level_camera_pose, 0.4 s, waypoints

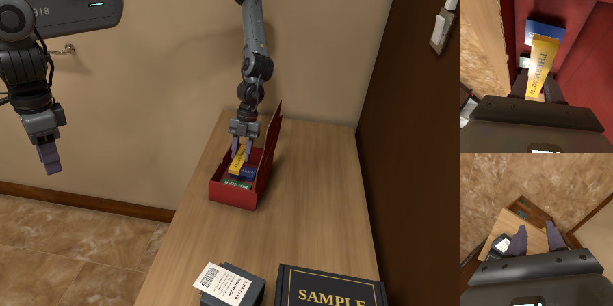R -343 446 593, 0 100 0, -58 0 81, 40. L 65 683 972, -9 95 -29, 95 0 -30, 34. Base. Camera 797, 2 57 82, 100 -4 0
R414612398500600500442500581040 L516671493491595471595500470034 B500500500

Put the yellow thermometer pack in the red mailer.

R414612399500600500442500581040 L517677494492595470597500475031
